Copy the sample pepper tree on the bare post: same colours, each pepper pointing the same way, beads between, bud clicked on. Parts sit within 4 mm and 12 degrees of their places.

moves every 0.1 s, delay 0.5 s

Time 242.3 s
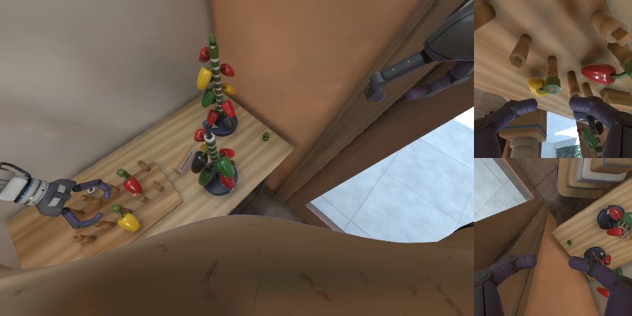C564 R571553305499599515400500491039t500472630i500527631e619480265 L405632276548588496508500600039t500528630i500473630e362536236

L503511499
L501507499e502505502
L500503499
hold
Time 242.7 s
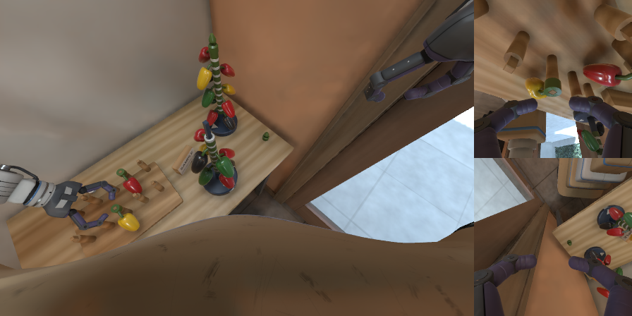C563 R571553305499599515400500491039t500472630i500527631e619480265 L408637275549587497507500600039t500528630i500473630e362537240

hold
hold
L501498499t500488500i500511500
Lt500495499i500507498
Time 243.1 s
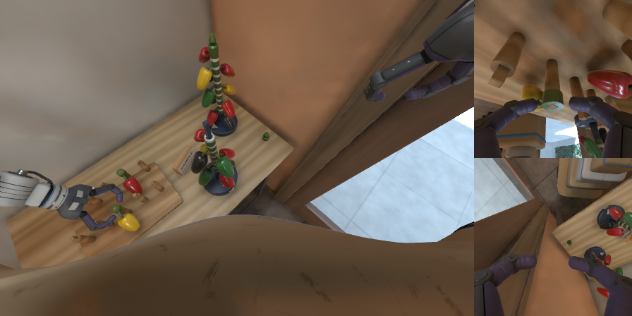C564 R571553305499599515400500491039t500472630i500527631e619480265 L409642275549587497507500600039t500528630i500473630e362539242

Lt500497500i500503500
Lt500504500i500504500
Lt500497498i500510496
Lt500488494i500521489
Lt500483490i500526482
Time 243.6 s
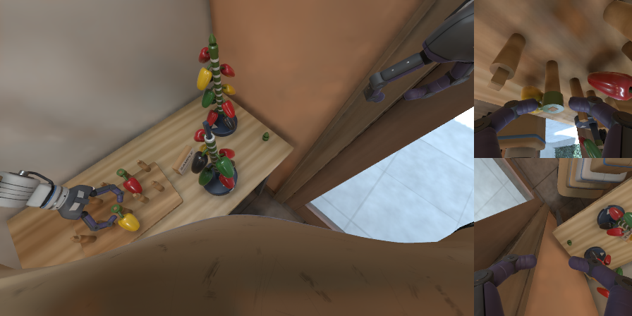C564 R571553305499599515400500491039t500472630i500527631e619480265 L409642275549587497507499600034t500526630i500475630e362539242

Lt500485492i500525484
Lt500483491i500526483
Li500526484
Lt500485492i500525485
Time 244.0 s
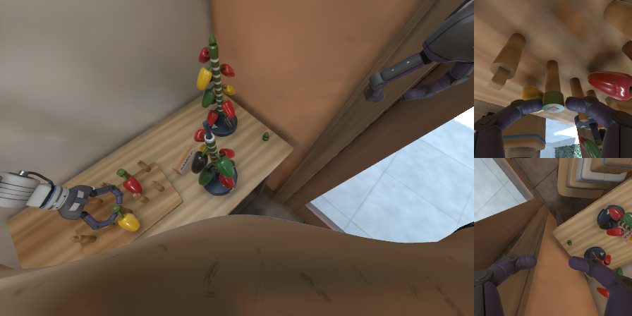C563 R571553305499599515400500491039t500472630i500527631e619481265 L409642275549587497507500600023t500522629i500482629e362539242

Lt500486493i500524486
Lt500487493i500523487
L501493500t500488494i500521488
L501482500t500489494
L501468500i500520489
L501457499t500490495i500519490
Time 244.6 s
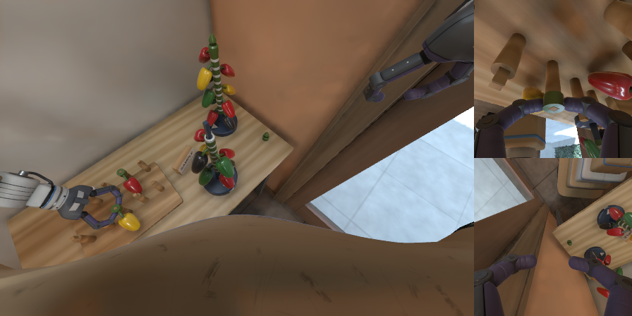C563 R571553305499599515400500491039t500472630i500527631e619481265 L409642275549587497507499600021t500520629i500482630e362539242

L506450501499501500500i500518490
L513447506499502500500
L523451513499503500500t500490495
L534462521499504501500
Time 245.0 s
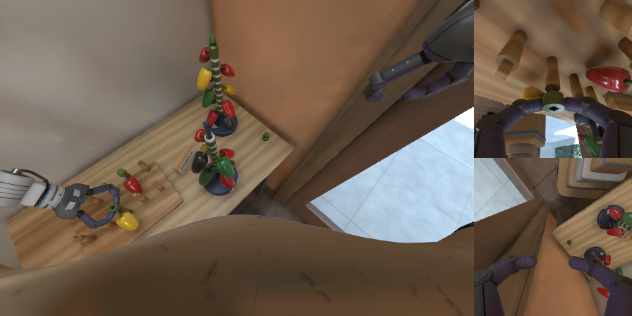C564 R571553305499599515400500491039t500472630i500527631e619480265 L409637275549587497507499600021t500520629i500482630e362538240

L544469525499505501500
L548474526499505501500e509488555
L549474523499504500500e513485553
L549472517499503500500
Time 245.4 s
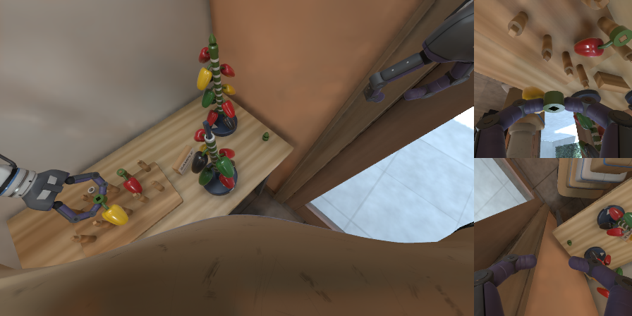C563 R571553305499599515400500491039t500472630i500527631e619480266 L414614279548588497508499600021t500520629i500483630e361534234

L550467513500502500500
L547464509
L544462506
L543459507499500498500
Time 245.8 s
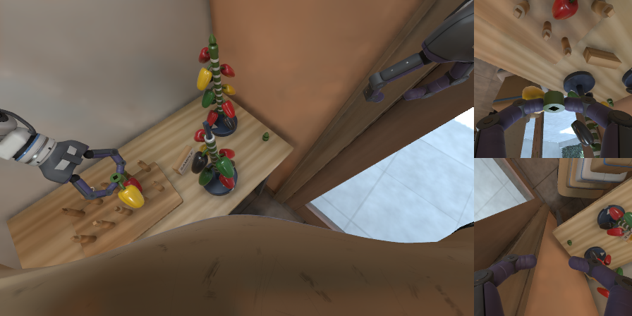C564 R571553305499599515400500491039t500472630i500527631e619481265 L430604289546589493514500599021t500520629i500483630e364531250

L542459510499498498500
L542460514499496498500e529475525
L542461517499495497500e531475522
L541464520499494497500
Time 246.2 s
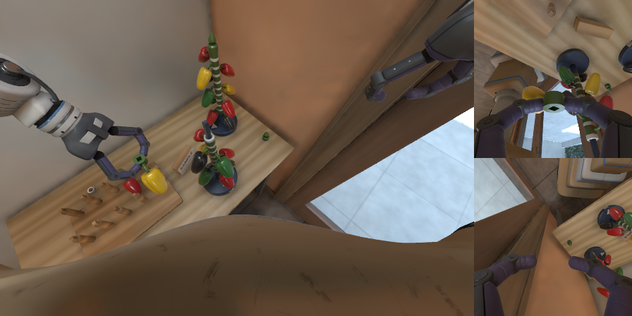C564 R571553305499599515400500491039t500472630i500527631e619480265 L453588294545589492517500599021t500520629i500483630e375520272

L542473520500493497500
L540487517500493497500
L530501511
L514511504501498499500
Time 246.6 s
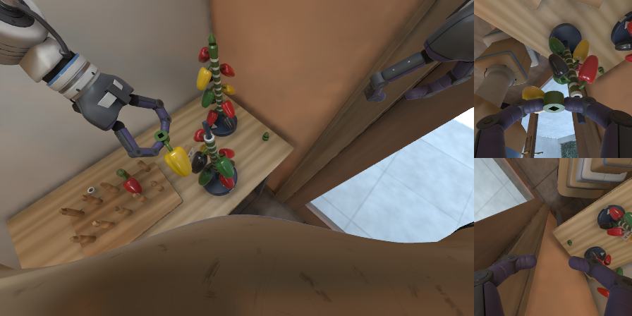C564 R571553305499599515400500491039t500472630i500527631e618480265 L471571300547588493512502599021t500520629i500483630e387510283

L502512500501499499500
L498506498
hold
hold
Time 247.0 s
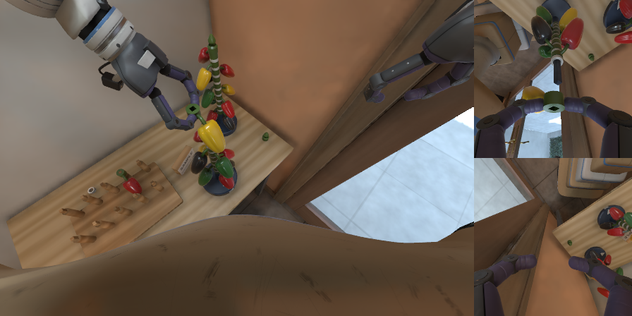C564 R571553305499599515400500491039t500472630i500527631e618480265 L488565308550586496504503600021t500520629i500483630e400506291

hold
hold
L499499499
L498500498
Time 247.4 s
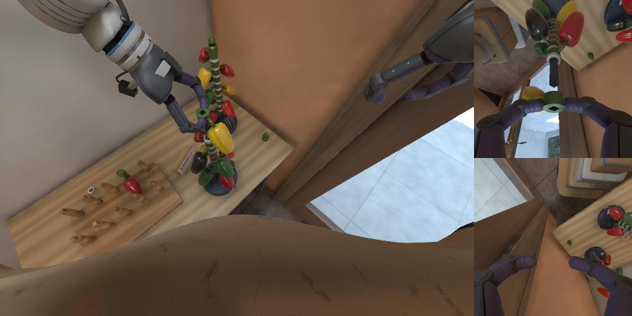C564 R571553305499599515400500491039t500472630i500527631e619481265 L489569308551586497503502600021t500520629i500483630e401508292

hold
L498499498
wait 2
L500499499
L500501499
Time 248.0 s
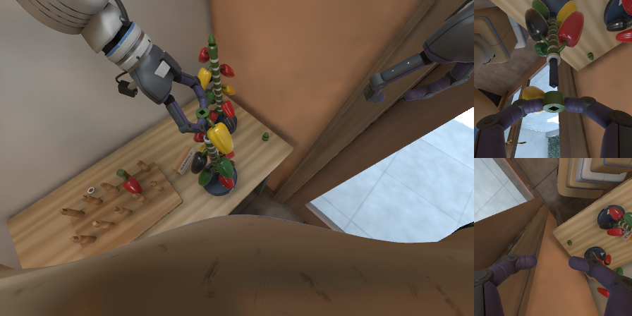C564 R571553305499599515400500491039t500472630i500527631e619481265 L488569308551586497503502600021t500520629i500483630e400509292

L500503499500501500500
L500504499500502499500
L500504500500502499500
L500505500
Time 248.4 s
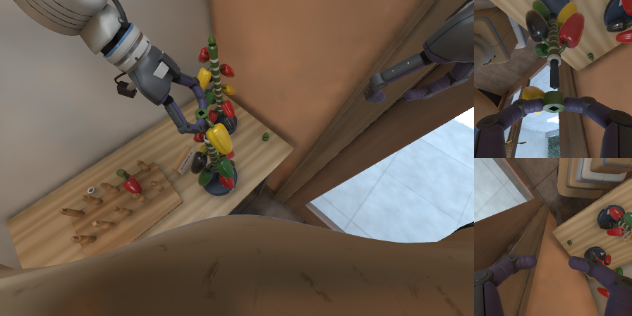C564 R571553305499599515400500491039t500472630i500527631e619481265 L488569308551586497503502600021t500520629i500483630e400509292

L500505499
L500504498
L499504498
hold
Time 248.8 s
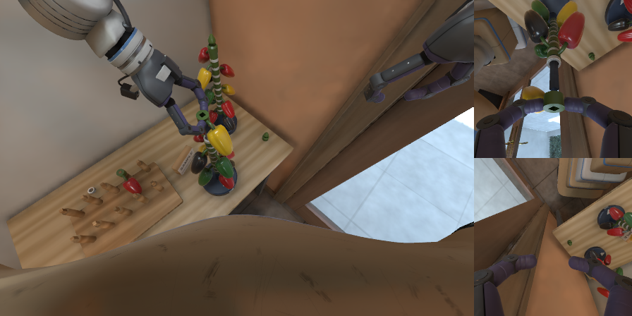C564 R571553305499599515400500491039t500472630i500527631e618481265 L488571308552586496505502600021t500520629i500483630e400510292

hold
hold
L500513499
L500525499
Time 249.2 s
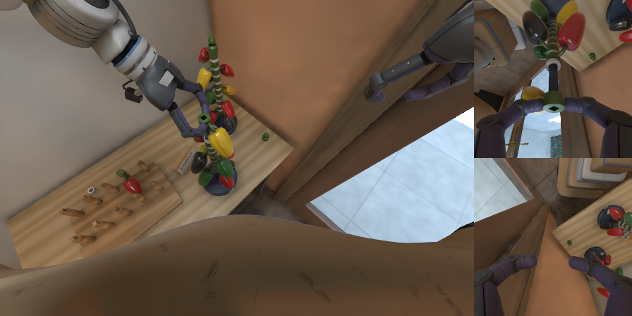C564 R571553305499599515400500491039t500472630i500527631e619481265 L489573308552586496505502600021t500520629i500483630e400511293

L500526499
L500520499e501511503
L500515499501500500500e502507502
L500509498e501505501
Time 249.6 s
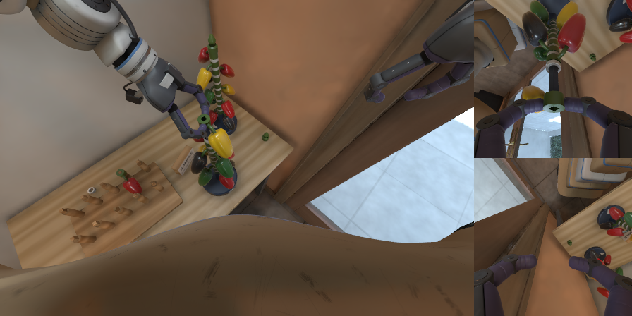C564 R571553305499599515400500491039t500472630i500527631e619481265 L488576309551586496505502600021t500520629i500483630e400513293

L500504499
hold
hold
hold
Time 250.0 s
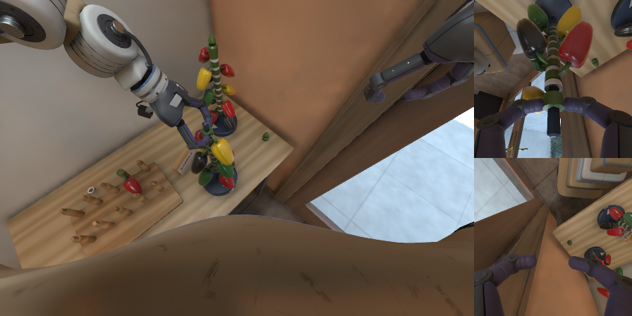C564 R571553305499599515400500491039t500472630i500527631e619480265 L489586308552586496506502600021t500520629i500482630e401518295

Lt500495498i500510496
Lt500501500i500501500
Lt500502500i500498500
Lt500504500i500496500
Lt500508500i500491500
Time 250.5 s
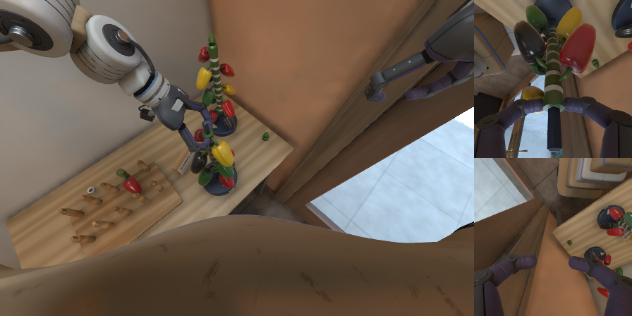C564 R571553305499599515400500491039t500472630i500527631e619480265 L489587309552586496506501600021t500520629i500482630e401519295

Li500491500
L499499498t500503501i500494500
Li500498500
hold
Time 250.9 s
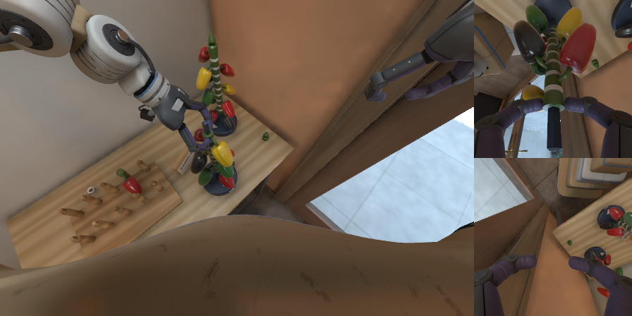C564 R571553305499599515400500491039t500472630i500527631e618480265 L489587309552586496506501600025t500522629i500480631e401519295

hold
L495495499
L486487499
L473485499500501502500
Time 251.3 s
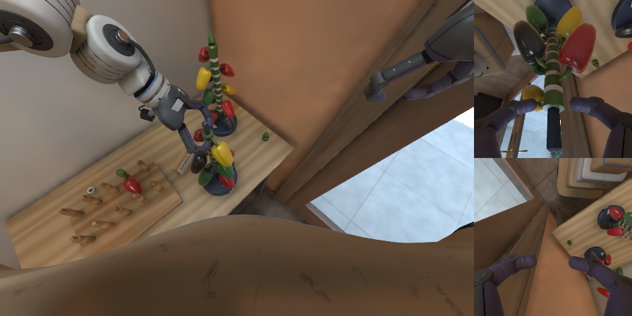C564 R571553305499599515400500491039t500472630i500527631e618480264 L488587308552586496506501600040t500529630i500472631e400519295

L459490498500504504500
L451500496500506506500
L445512495501507508500
L445522494501507509500e480501483
L446527492501507510500
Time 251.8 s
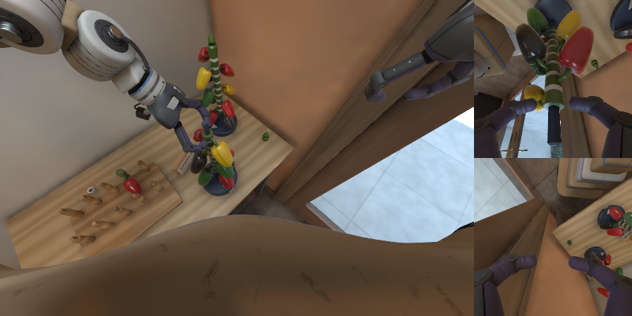C564 R571553305498599515400500491039t500472630i500527631e618480264 L484584309551586496506501600039t500528630i500472631e396517291

L448529492502507510500
L447532491502507509500
L447531492502506508500
L448530491502506508500
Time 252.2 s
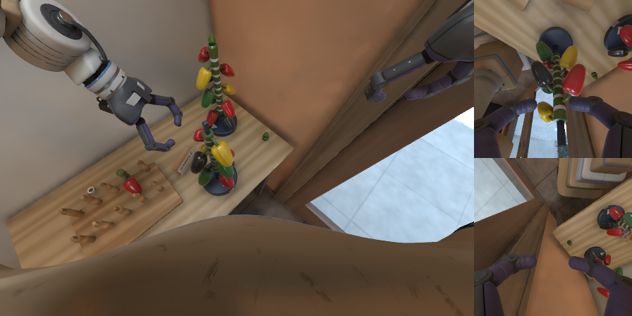C564 R571553305498599515400500491039t500472630i500527631e619480265 L463586308543590493514501599039t500528630i500472631e385516283

L448529491503505508500
L447529491503505508500
L447528492503505507500e488509480
L448528493502505507500e489508483
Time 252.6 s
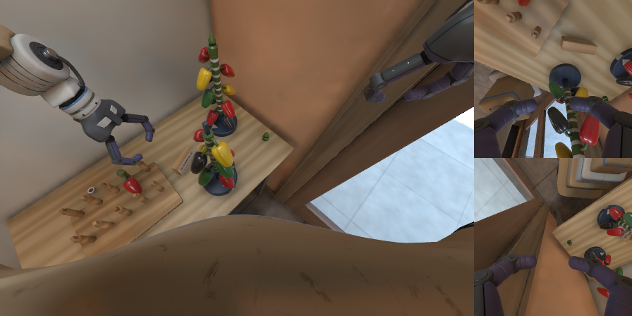C564 R571553305498599515400500491039t500472630i500527631e619481265 L439600305531595492524501597039t500528630i500472631e377521275

L447529494503504507500e491510483
L448529495503504506500
L447530496503504506500
L449529497503504506500
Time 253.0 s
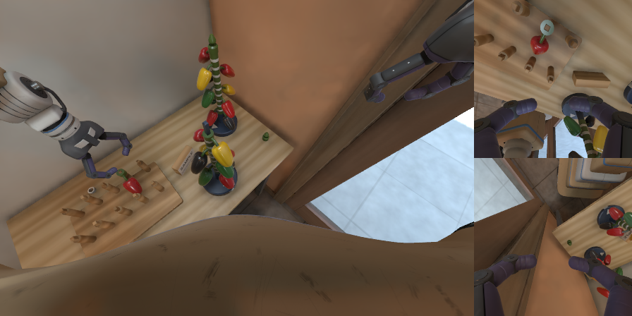C564 R571553305499599515400500491039t500472630i500527631e619481265 L416613301520598493532500595039t500528630i500472631e370527266

L448532498503503506500
L450533499503503506500
L454534499503503505500
L463531499503503504500
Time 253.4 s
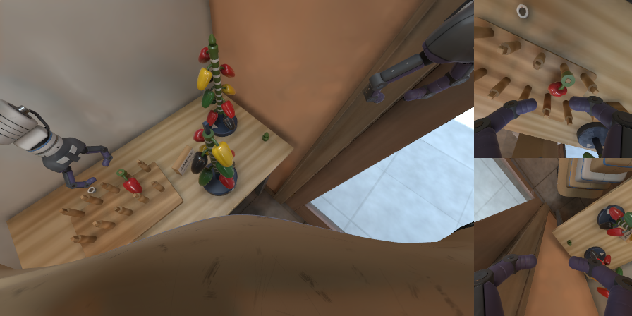C564 R571553305499599515400500491039t500472630i500527631e619481265 L393627299512599495538500593039t500528630i500472631e367531259

L474527499503502504500
L487522499
L496514499
L501505500
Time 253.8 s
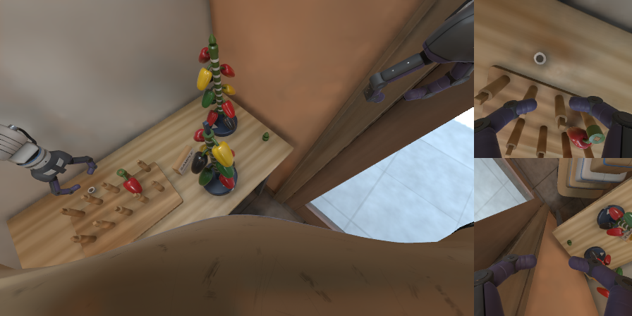C564 R571553305499599515400500491039t500472630i500527631e619481265 L373640299505600497542501591039t500528630i500472631e367536258

hold
hold
hold
hold
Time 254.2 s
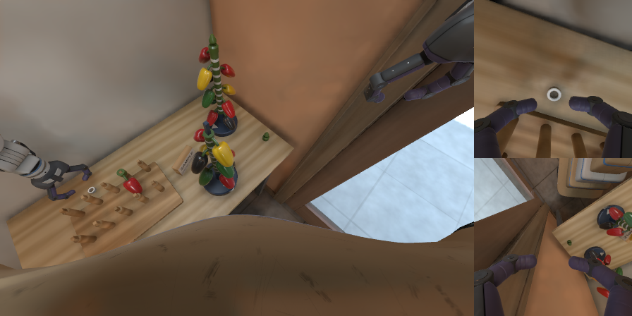C564 R571553305499599515400500491039t500472630i500527631e619481265 L360653298500600499545501590039t500528630i500472631e369543261

hold
L502498500
L503498500
hold
